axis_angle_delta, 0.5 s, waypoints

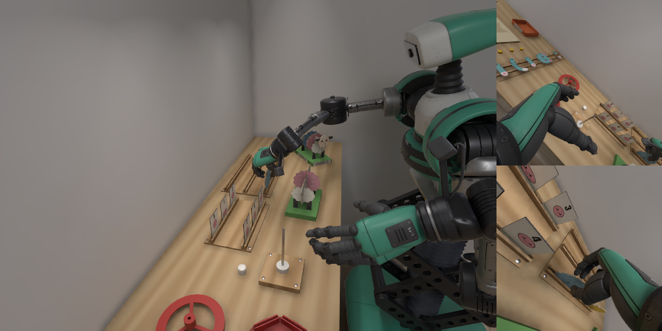R 580 3 71, -8 -50 -86, 100 -9 -4, 20, tips 14 29 124, 21 64 124, 4 65 125, -10 40 66, -21 39 60. L 366 444 236, 57 -69 -45, -69 -70 20, 96, tips 15 12 123, 21 -106 124, 4 -106 125, -13 -107 122, -28 -104 102. Base. Camera 414 872 561, 23 -86 -45, -97 -24 -4

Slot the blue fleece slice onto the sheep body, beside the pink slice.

right position: 0.0 0.0 -0.8; rotation: 0.26 -0.46 0.85 0.1; gripper: 1.2; thumb: 0.0 0.4 0.0; index: 0.0 -0.4 -0.1; middle: 0.0 -0.4 -0.1; ring: 0.0 0.0 0.0; little: 0.0 0.0 0.0
left position: 0.0 0.0 0.0
base: 0.0 0.0 0.0
